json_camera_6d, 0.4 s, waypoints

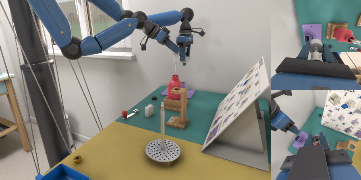R 197 -197 886, 80 54 26, 8 34 -94, 26. L 277 -181 1030, 6 94 35, -67 30 -68, 42. Base. Camera 434, -6 -94 -35
{"right": {"position": [0.197, -0.197, 0.886], "rotation": [0.591, -0.774, -0.226, 0.084, 0.338, -0.937], "gripper": 0.026}, "left": {"position": [0.277, -0.181, 1.030], "rotation": [0.739, 0.196, -0.644, -0.671, 0.295, -0.680], "gripper": 0.042}, "base": [0.000, 0.000, 0.000]}

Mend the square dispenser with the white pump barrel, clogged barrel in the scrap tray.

{"right": {"position": [0.200, -0.135, 0.909], "rotation": [0.591, -0.774, -0.226, 0.084, 0.338, -0.937], "gripper": 0.020}, "left": {"position": [0.277, -0.181, 1.030], "rotation": [0.739, 0.196, -0.644, -0.671, 0.295, -0.680], "gripper": 0.033}, "base": [0.000, 0.000, 0.000]}
